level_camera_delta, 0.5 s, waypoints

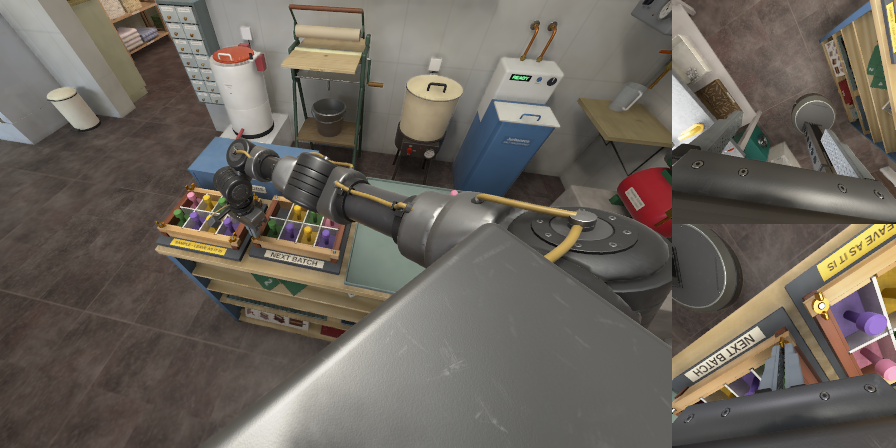R -257 653 462, 0 100 0, -84 0 54, 5. L -603 248 -64, 0 100 0, 81 0 59, 110. Base. Head -36 53. Camera 1607, 0 80 60, 100 0 0

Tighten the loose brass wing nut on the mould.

R501499499499499500530 L501500499 B500500500
